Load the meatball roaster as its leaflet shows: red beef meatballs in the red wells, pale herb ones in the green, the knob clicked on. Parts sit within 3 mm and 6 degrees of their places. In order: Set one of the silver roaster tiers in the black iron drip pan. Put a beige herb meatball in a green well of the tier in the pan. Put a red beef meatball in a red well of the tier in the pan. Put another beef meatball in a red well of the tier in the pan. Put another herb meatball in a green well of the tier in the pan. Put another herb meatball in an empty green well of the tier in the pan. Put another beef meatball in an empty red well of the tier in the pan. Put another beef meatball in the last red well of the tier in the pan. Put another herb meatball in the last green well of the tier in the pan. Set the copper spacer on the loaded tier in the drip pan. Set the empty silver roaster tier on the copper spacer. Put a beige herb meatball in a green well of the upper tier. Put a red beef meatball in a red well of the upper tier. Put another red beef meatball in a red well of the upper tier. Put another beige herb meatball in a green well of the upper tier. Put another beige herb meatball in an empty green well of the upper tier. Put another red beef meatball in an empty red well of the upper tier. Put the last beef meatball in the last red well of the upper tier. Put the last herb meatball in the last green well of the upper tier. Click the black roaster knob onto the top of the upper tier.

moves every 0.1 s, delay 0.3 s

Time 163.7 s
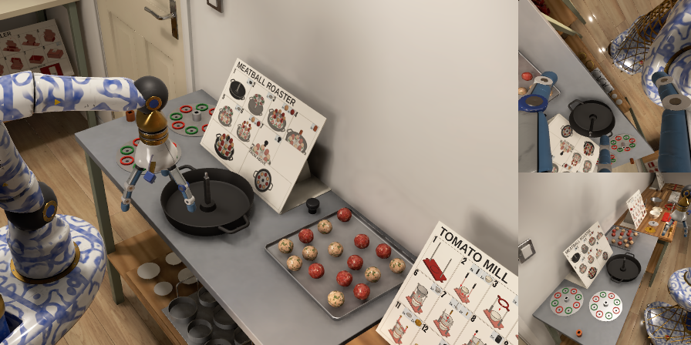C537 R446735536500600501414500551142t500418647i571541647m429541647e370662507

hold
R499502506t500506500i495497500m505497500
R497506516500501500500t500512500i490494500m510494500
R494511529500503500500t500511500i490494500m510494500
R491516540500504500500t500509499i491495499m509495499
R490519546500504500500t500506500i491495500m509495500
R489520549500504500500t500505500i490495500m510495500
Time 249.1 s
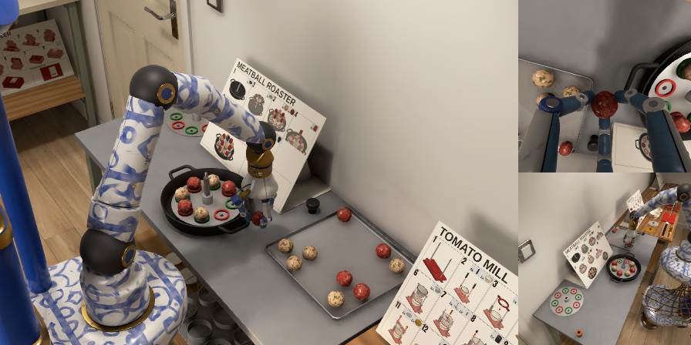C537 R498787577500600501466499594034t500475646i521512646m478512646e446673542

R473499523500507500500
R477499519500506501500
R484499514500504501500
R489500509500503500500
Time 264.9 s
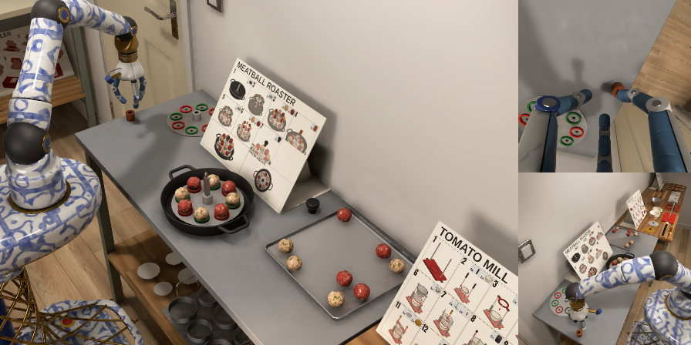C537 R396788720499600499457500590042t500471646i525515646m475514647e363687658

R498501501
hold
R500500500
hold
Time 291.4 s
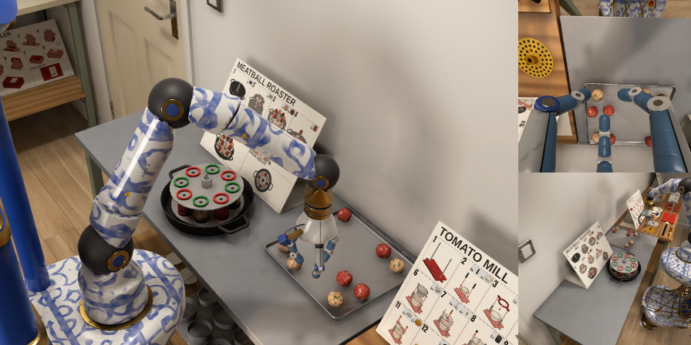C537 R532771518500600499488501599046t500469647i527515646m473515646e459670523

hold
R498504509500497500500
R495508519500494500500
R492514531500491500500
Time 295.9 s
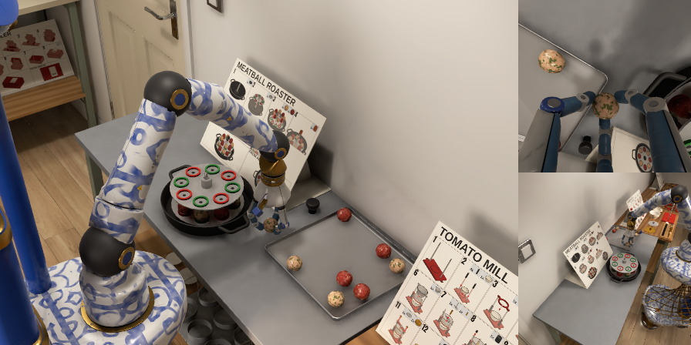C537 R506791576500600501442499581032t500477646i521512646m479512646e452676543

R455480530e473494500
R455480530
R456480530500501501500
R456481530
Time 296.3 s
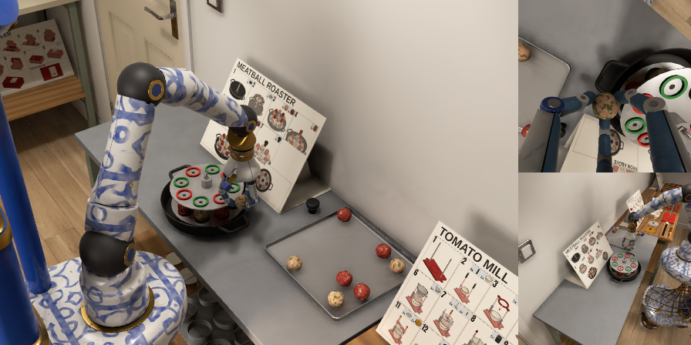C537 R487782588500600500442500581032t500477646i521512646m479512646e440671542

R456482530
R458485528500500500500
R462489526
R468495522
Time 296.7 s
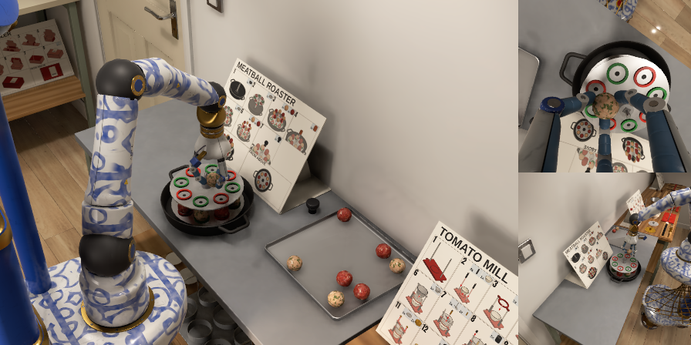C537 R470775599499600500442499582032t500477646i521512646m479512646e430669541

R474500518
R482505512
R491509506e494504507
R497508502
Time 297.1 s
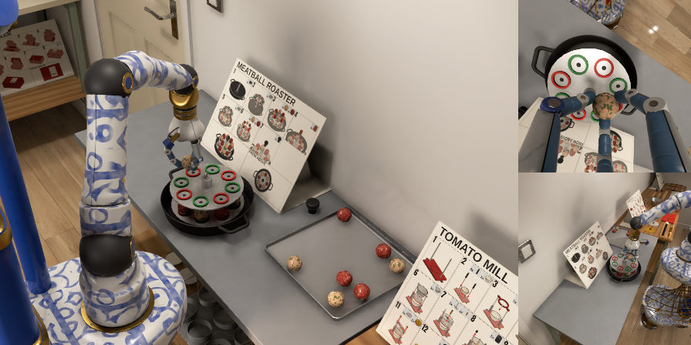C537 R451769611500600500442500582032t500477646i521512646m479512646e424670543

R499505500
R500503500
R500502500
R500502500
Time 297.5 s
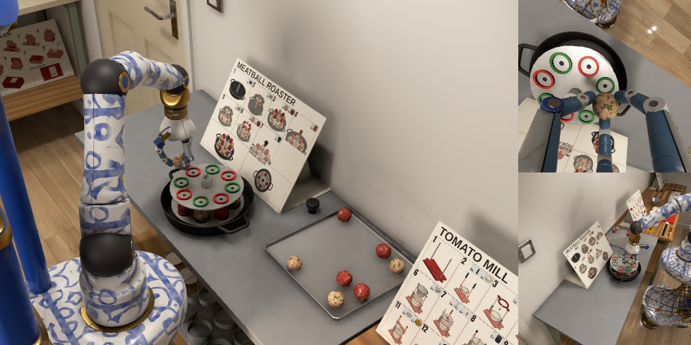C537 R446772615499600500442499582032t500477646i521512646m479512646e422672546

hold
hold
hold
hold
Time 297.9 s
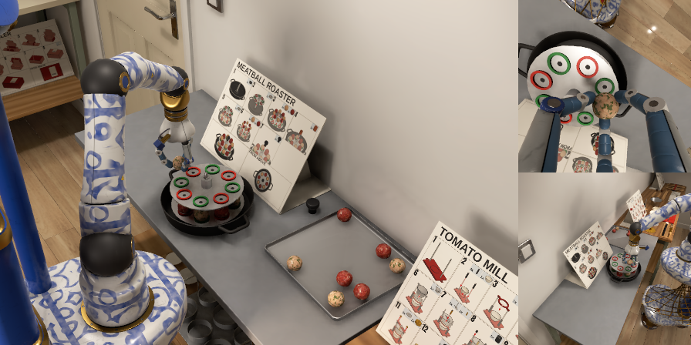C537 R446773615499600500442499582032t500477646i521512646m479512646e422672547

R501511500
R501522500
R500527500
R500524500t500505498i492495496m508496497
R500516500t500502499i497498499m503499499
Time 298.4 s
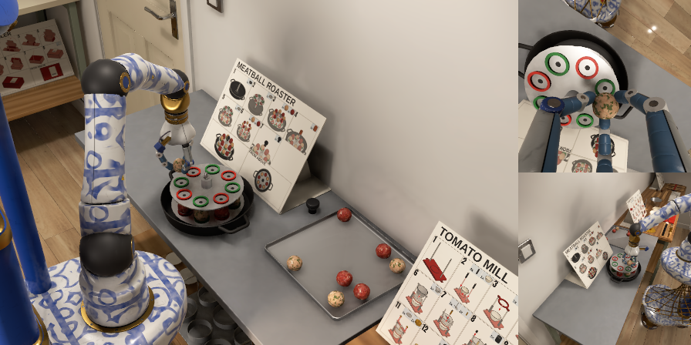C537 R446776615499600500442499582032t500477646i521512646m479512646e422672547

R500509500t500499500i501500500m499500500
Rt500499500i501501500m499501500
Rt500498500i501501500m498501500
Rt500498500i502501500m498501500
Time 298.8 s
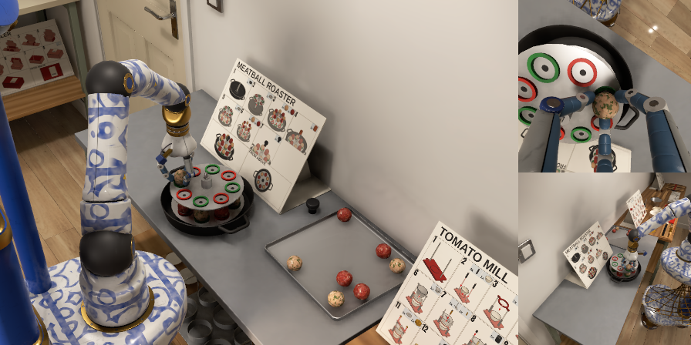C537 R446785615499600500442499582034t500476646i522512646m478513646e423676552

Rt500497500i502502500m498501500
hold
R500498500t500498500m498501500
R500489500t500498500i501501500
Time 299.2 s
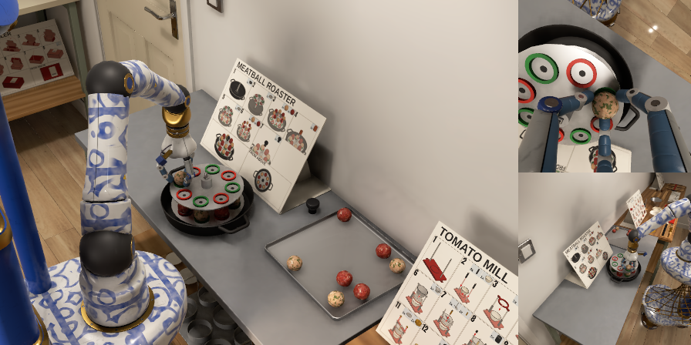C537 R446786615499600500442499582039t500473646i524514646m476514646e423676552

R502478498
R509467493i501500500
R519464486500501500500t500499500
R531474478500503500500i501500500
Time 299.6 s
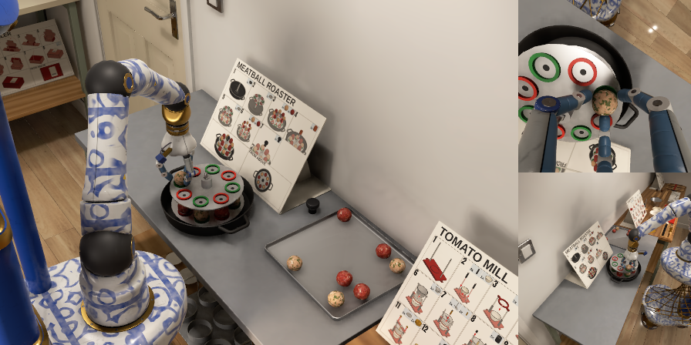C537 R446784615499600500442499582043t500471646i525515646m474515646e423675551

R540488471499506500500t500499501e510492485
R544500468499508500500e511496491
R544506468499509500500
R544510468500509500500
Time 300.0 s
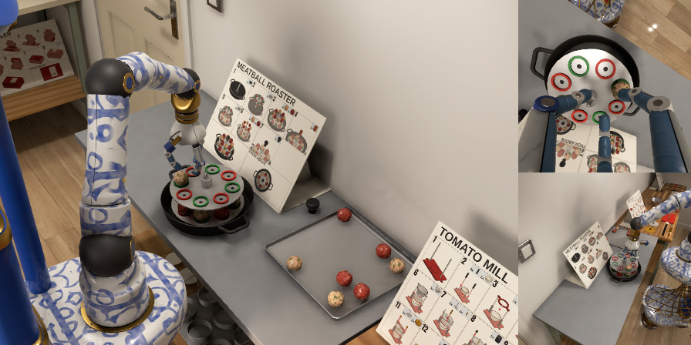C537 R453771610499600501444499583045t500470646i526515646m474515646e425670543

R545511469500508500500
R544511469500507500500
R543512469499506500500
R543512469499506500500
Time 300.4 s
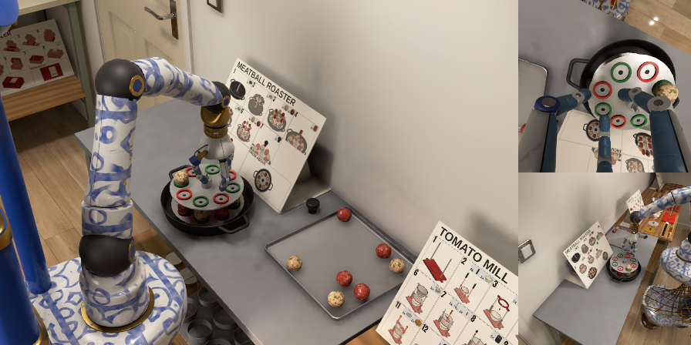C537 R475773595499600501456499590046t500469647i527515646m474515646e431668539

R544511469500507499500
R544511469500507499500e521508503
R544512468500507500500e523510505
R544512469500507500500
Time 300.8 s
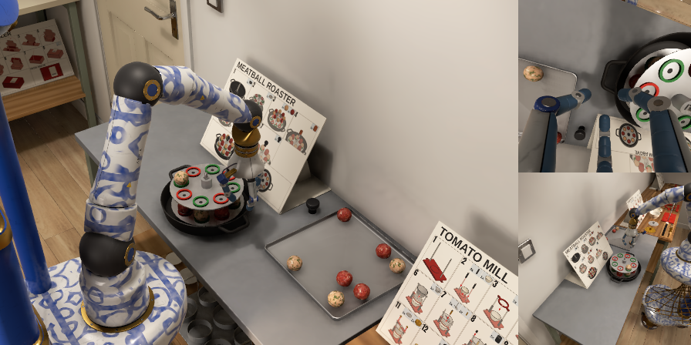C537 R493778582498600500464499593046t500469647i527515646m474515646e440670540

R544511469500507499500
R543511469500507499500
R544512469500507499500
R544512468500507499500
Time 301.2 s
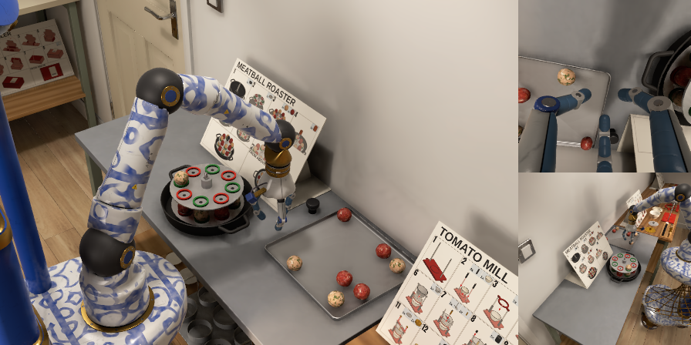C537 R512783569498600501474499597046t500469647i527515646m474515646e450674541

R544511468500506500500
R544511468500507500500e531522495
R543512469500507499500e530523495
R538510473500506499500
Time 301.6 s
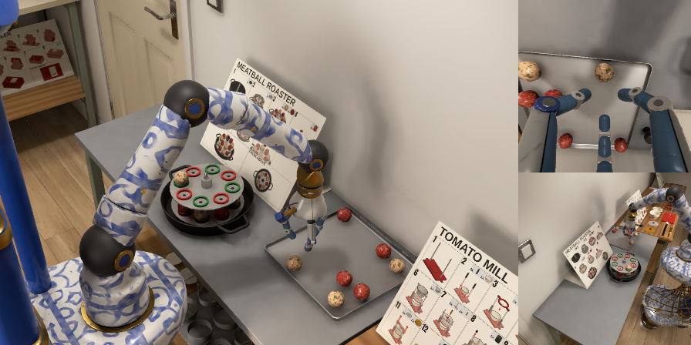C537 R531788556499600500484499599046t500469647i527515646m474515646e464680540

R532508477500505499500
R522506484500503499500
R512503491500502499500
R505501496
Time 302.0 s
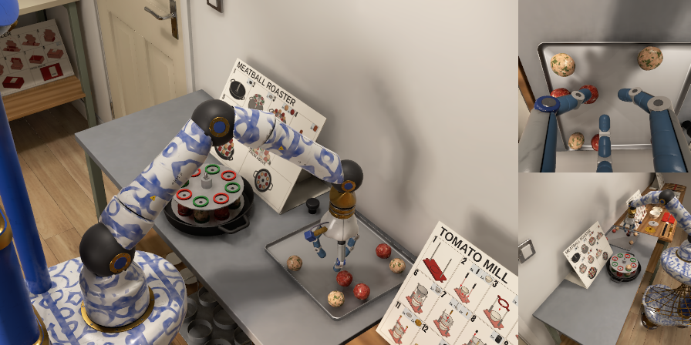C537 R548793543498600500493500600046t500469647i527515646m474515646e477690537

hold
R501500500
hold
hold
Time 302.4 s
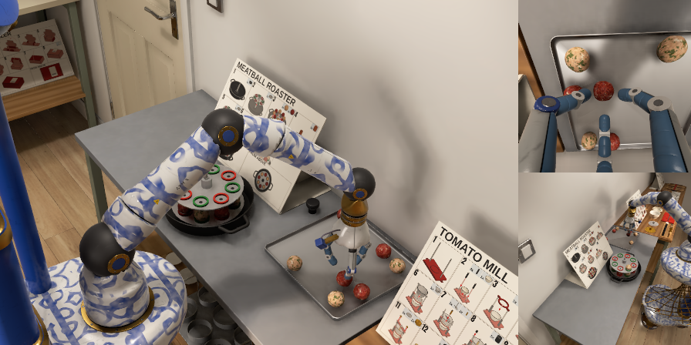C537 R553794540499600500495500600046t500469647i527515646m474515646e482694535

hold
R499508499
R499516498
R499521498
R499520499t500503500i498499501m501499501
R499515500t500506500i496498501m503498501
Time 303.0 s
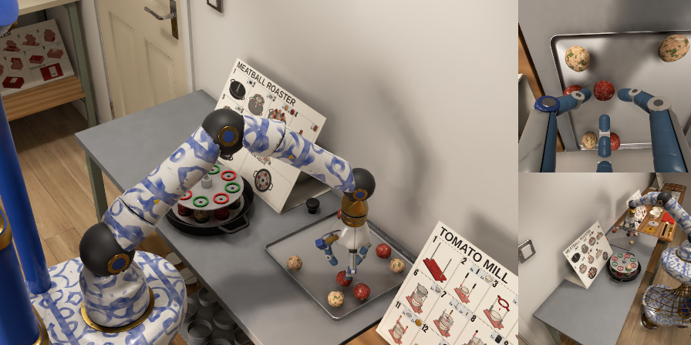C537 R554795540499600500495500600046t500469647i527515646m474515646e482694535

R500509500i496498500m504498500
R500504499t500506500i495497500m505497500
Rt500502499i497498499m503498499
R500500500t500505498i493495497m506497498
